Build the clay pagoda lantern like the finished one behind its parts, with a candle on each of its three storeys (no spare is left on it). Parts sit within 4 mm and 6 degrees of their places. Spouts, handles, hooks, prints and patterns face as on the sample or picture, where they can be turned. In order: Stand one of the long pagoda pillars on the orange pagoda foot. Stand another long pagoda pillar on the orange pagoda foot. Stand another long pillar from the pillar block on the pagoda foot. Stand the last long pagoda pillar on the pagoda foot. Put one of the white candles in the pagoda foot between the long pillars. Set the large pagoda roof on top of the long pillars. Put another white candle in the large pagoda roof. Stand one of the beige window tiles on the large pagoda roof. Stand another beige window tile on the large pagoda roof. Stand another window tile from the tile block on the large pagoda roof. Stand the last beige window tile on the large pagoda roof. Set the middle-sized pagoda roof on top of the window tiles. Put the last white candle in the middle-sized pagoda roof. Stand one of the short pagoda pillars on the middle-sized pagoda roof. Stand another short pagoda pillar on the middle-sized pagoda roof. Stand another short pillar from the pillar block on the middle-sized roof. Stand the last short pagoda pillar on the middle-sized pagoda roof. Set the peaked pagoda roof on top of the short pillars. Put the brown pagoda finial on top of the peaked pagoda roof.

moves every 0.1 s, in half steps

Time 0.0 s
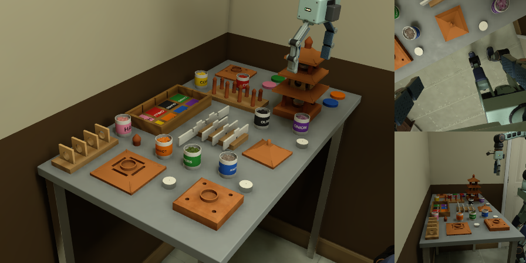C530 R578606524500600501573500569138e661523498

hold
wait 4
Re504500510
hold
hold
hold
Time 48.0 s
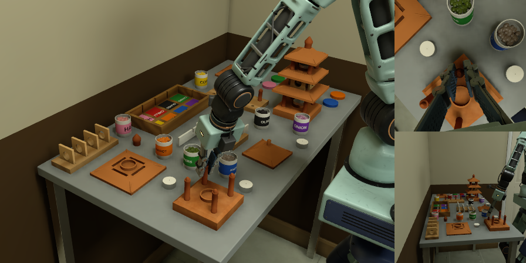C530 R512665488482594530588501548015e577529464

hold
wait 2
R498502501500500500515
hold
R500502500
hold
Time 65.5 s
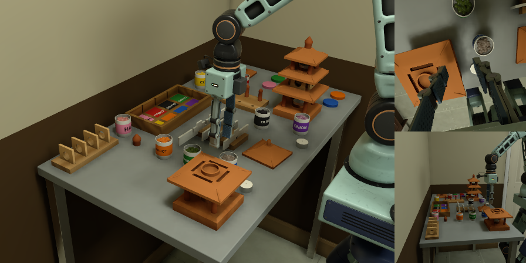C530 R521644497499600498556502583050e591525476

R541516596
R548516592
R555516588503502501500
R562516587
R566514579502502499500
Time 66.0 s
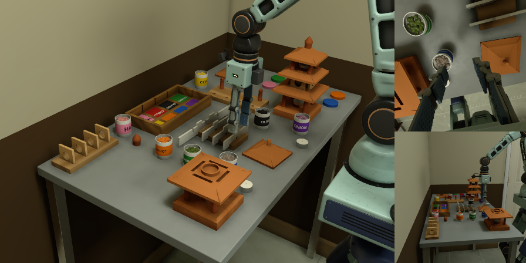C530 R537649524499600498557502582051e592525482

R573516575
R581516569
R584514562503502498500
R588514553
R594514547
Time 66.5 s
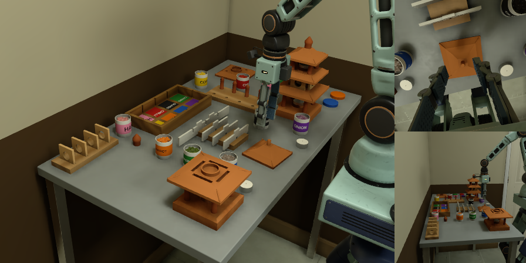C530 R560653541500600499558501581051e596525487

R598516543
R597518536502502499500
R592524532
R586532529
R566542522
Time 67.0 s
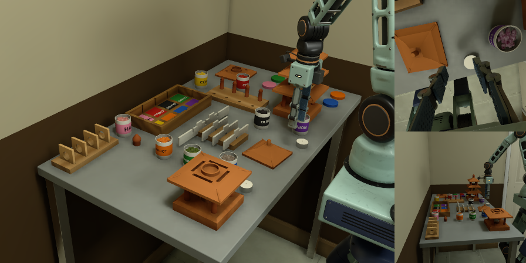C530 R586660550500600499559501581051e601526492

R544546516
R521538509
R508526502
R502512499
hold
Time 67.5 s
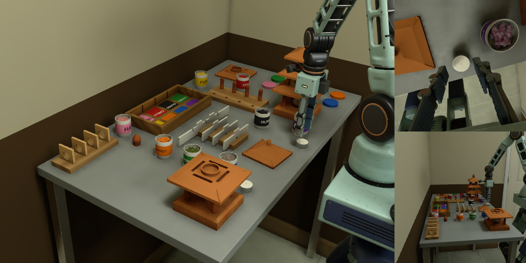C530 R590668551500600500559500581051e599528499

hold
R503510498
R505522497500502500500
R505532497
R503534498
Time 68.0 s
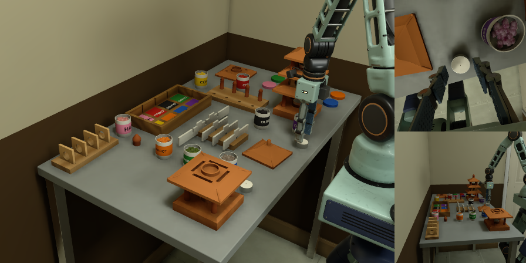C530 R591673551500600500560500580051e598530502

R502526499
R500516500
R500510500
R500508500500500500485
hold
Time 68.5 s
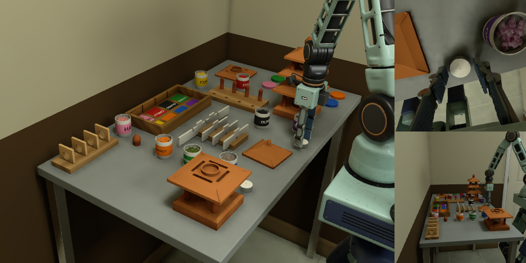C530 R591677551500600500560500580049e597532506

R500502500
hold
hold
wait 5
R500486500
R497468499
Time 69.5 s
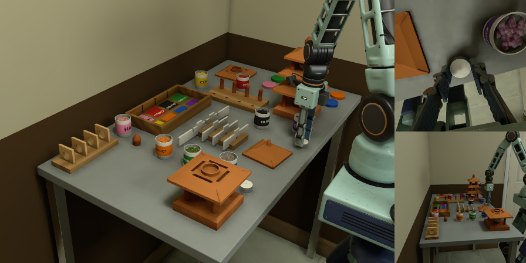C530 R591676551500600500560500580037e597531505

R492440498
R484418496
R469408490
R452414484
R432428479
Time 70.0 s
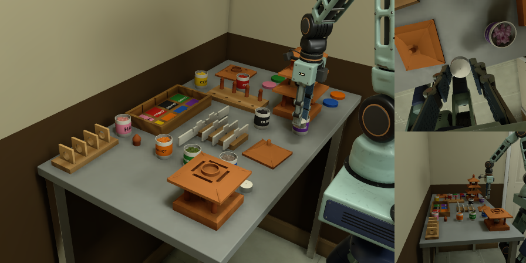C530 R584655549500600500560500580037e602525488

R416440474
R408460468
R402476466
R399486461
R400490454
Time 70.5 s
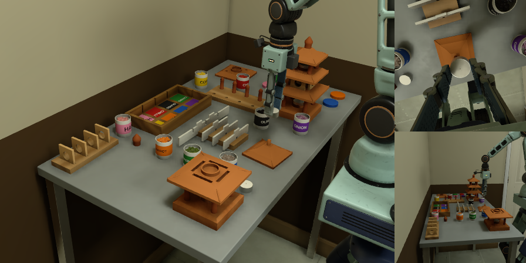C530 R559645540501600500560500580037e600524482

R408490444
R415490436
R421490428
R427490422
R434492413
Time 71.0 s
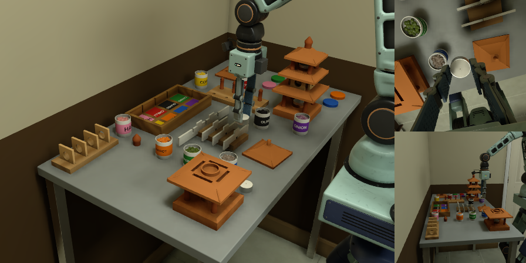C530 R536642522500600500560499580037e596524480

R443492408
R448490405500498500500
R451490403
R458490402
R462492402
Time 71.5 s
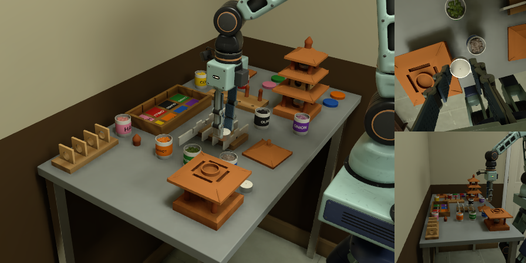C530 R522639497501600501559499580037e593524475

R465494403
R468500408
R478514430
R486528452
R494530478
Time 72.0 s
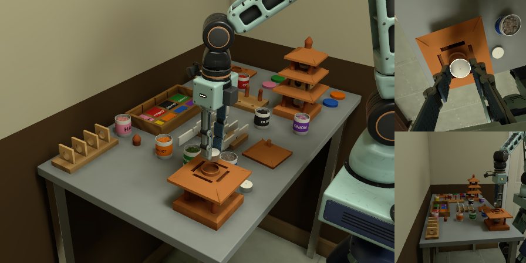C530 R515642475500600501559499581037e588525473

R497524495
R501512502
R501504502
hold
hold
R498502501
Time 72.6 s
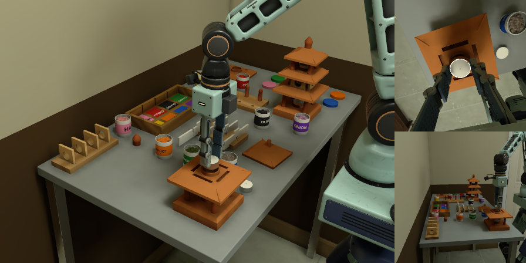C530 R514645475500600500559500581037e587526473

R499506503
R499510503
R501510502
R500508500
R500508500
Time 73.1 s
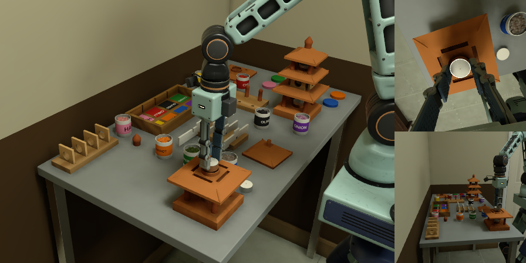C530 R514647475500600500559500581037e585526473

R500508500
R500508500
R500510500
R500510500
R500506500
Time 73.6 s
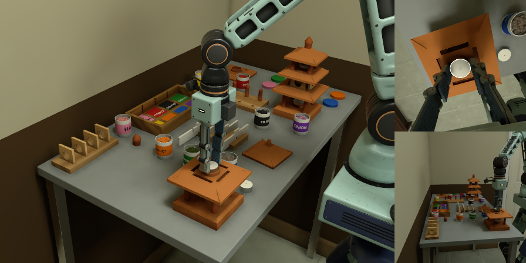C530 R514649475500600500559500581037e584527474

hold
R500504500
hold
hold
R500500500
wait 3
R500500500500500500511
R500502500
R500504500
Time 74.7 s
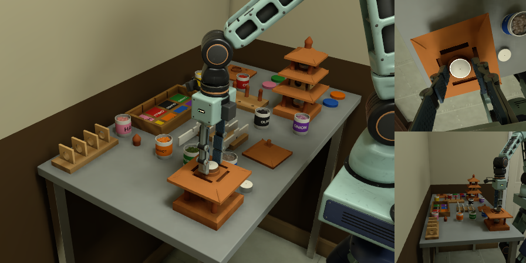C530 R514650475500600500559500581048e584527474

hold
hold
hold
R497486502
R490474506
R467476523501500502500
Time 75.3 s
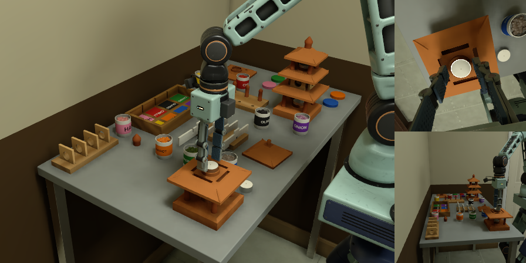C530 R513647476500600500559500581048e585526474

R442490540502500503474
R424504553503500505500
R417512560507498508500
R412516564508498509500
R411516563507498512500
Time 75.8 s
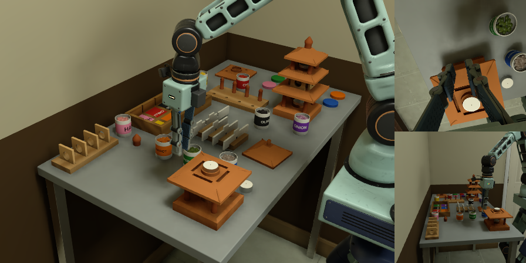C530 R494647490495600504558499581022e571532479

R410516564507498512500
R411516563507498512500
R411518563507498512500
R410518564510498513500
R410516564510498513500
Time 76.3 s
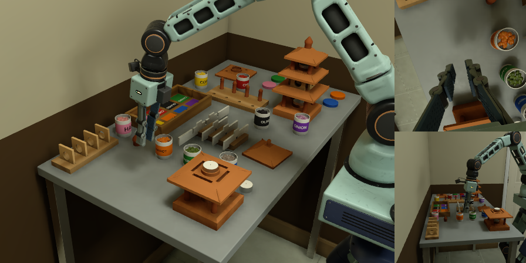C530 R470652507486598510557500582022e556544486

R410516561507498512500
R411516563507498512500
R412516564508498514500
R411516563508498514500
R414514559507498512500
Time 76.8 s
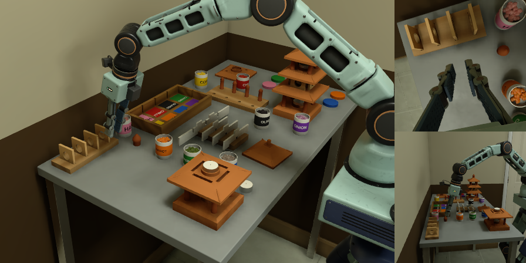C530 R446656524476596516556500583022e542561492

R425514550505500509500
R441510541504500507500
R459506528
R477504516
R488502507
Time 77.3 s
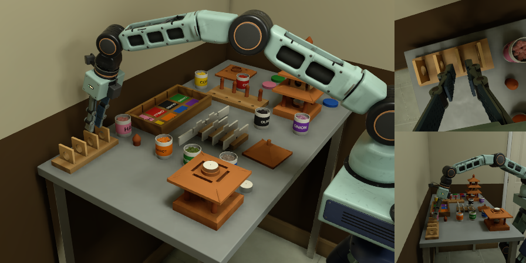C530 R432659534472594518555500583022e534578496

hold
hold
hold
R494510501
R489526504
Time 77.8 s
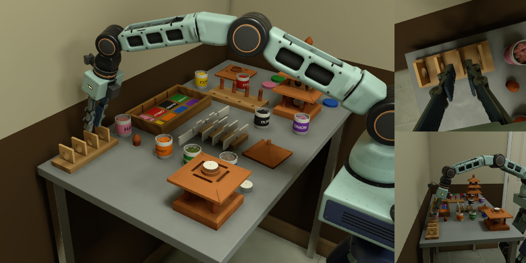C530 R431659535472594519555500583022e533579496

R490540506501500502500
R495544503
R500534500
R499522498500500500478
R500512500
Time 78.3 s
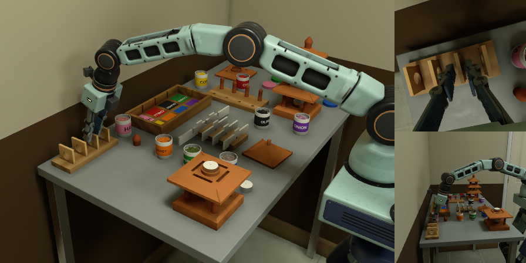C530 R429668535471594519555500583022e531585497

hold
hold
hold
hold
hold
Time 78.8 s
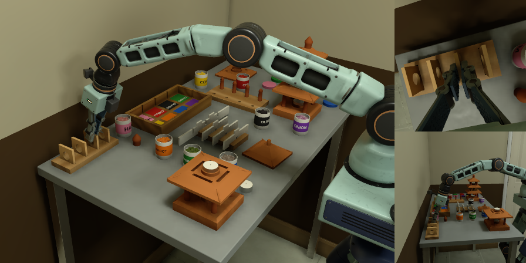C530 R429669535471594519555500583006e531585497

R500484500
R499466498
R506438494
R517422486
R535418473500504500500
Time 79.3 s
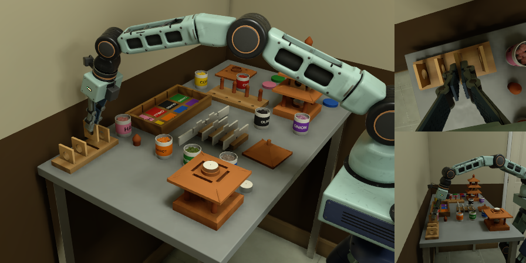C530 R430660535471594519555500583006e534577496

R551424461500512500500
R562440455500522500500
R564454454502532499500
R564468454502538499500
R564474454502540499500
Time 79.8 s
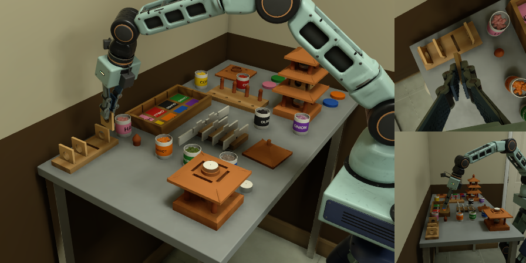C530 R447643522474593526573501569006e546553483

R564480454502540499500
R565484453503540501500e533460453
R564486451503538501500
R564488451502538499500
R565488453503538498500
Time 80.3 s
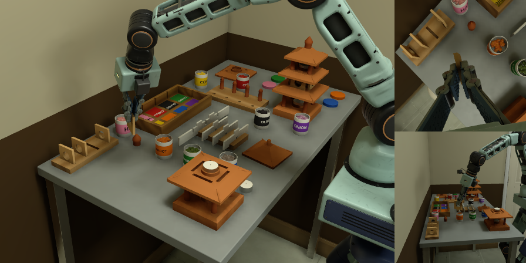C530 R464638509484592535592501538006e556542470

R565490453503538498500
R566490450502540499500
R566490450502540499500
R564488451503538498500
R564488451503538498500
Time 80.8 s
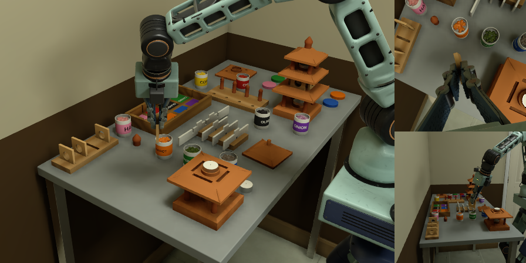C530 R482635496498591541600501503006e564536460

R564490451502538499500
R564490451502538499500
R566490450503540498500
R566490450503540498500
R566490450503538498500
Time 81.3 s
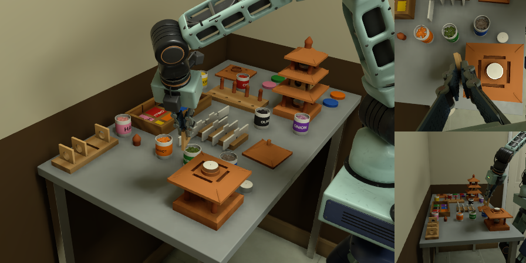C530 R500632483513590542595502468006e571533455

R568492449501538497500
R572500445501534497500
R573514446501526497500
R557532458
R537546472499504498500
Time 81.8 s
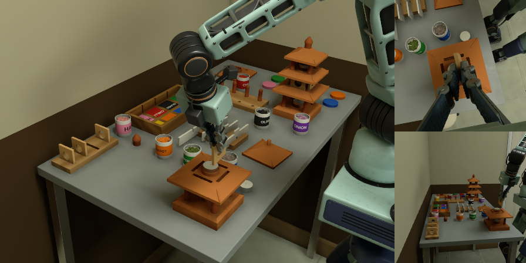C530 R517634470524589538583501445006e577530453

R514540488
R505528497
R500514500
hold
hold
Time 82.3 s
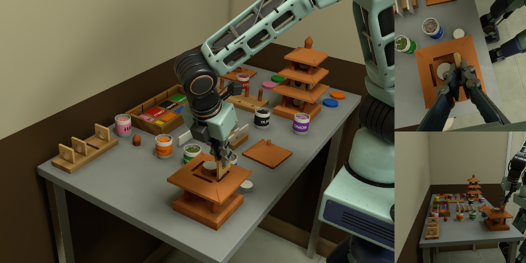C530 R520642467525589537583500444006e575531451

hold
R500500500
R498504501
R497508502503502501500
R498510501
R499508498
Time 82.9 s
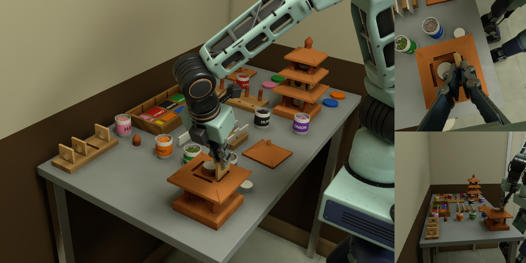C530 R520643468525589538582501443006e574532451

R502504499
R502502499
R503502498
R502504496
R500506496
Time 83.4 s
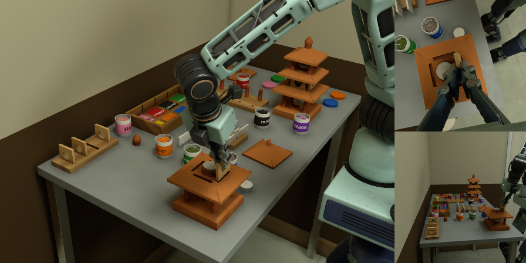C530 R520643467524589538583502444006e575532450

R498508497497500499500
R499510498493500504500
R500514500488500507500
R498500501500500500500
hold
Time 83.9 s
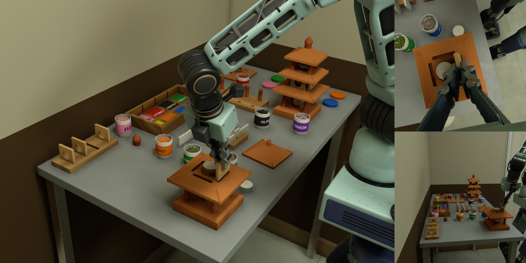C530 R520643467523590536582502443006e576531452

R498500497
hold
hold
hold
R498494501501500497500
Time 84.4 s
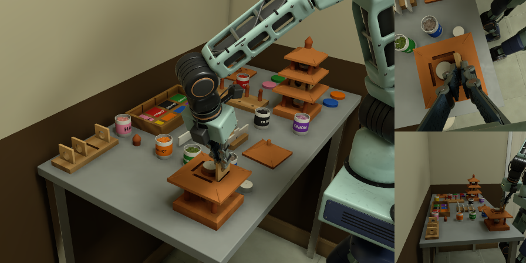C530 R520643467523590537582502443006e575531451

R499488503502498496500
hold
R500496500
hold
hold
R500502500
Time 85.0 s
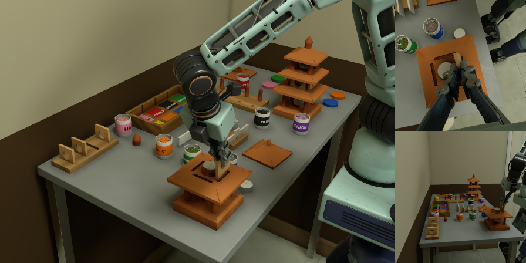C530 R520642467525589538583501444006e575531451

R500506500
R500510500500502500500
R500508500
R500506500
R502504499
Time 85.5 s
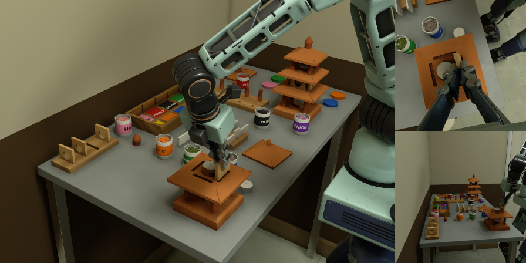C530 R520643467525589538582501443006e574532451

R503504498
hold
R504506495
R502508496
R500510496497500499500
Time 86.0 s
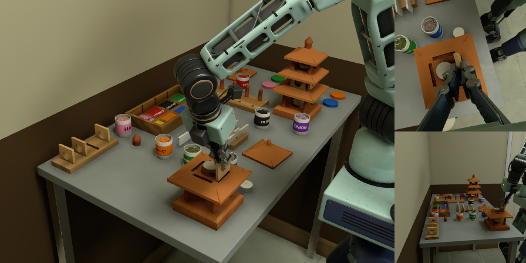C530 R520643467524589538582502443006e574532450

R499512498494500501500
R501516502490500506500
R499500498502500499500
hold
hold
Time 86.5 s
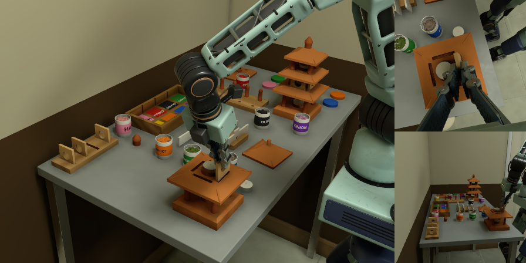C530 R520643467524589537582501443006e575532451

hold
hold
hold
R499496503502500499500
R499490503502498499500
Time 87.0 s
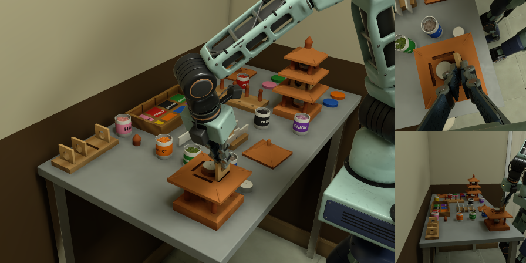C530 R520643467524589538582501443006e575532451

hold
hold
hold
hold
R500504500
R501506502499500498500
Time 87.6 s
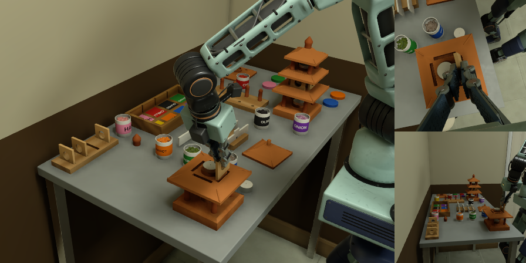C530 R520643467524589538583501444006e575532451

R501506502
R500506500
R502504499
R503502498
R502504496
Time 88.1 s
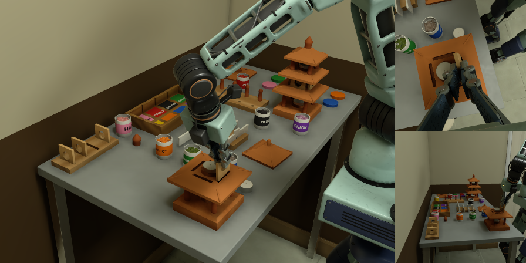C530 R520643467525589538583501444006e574532451

R502504496
R500506496
R496508498498500501500
R498506501495500503500
R502506503491500508500
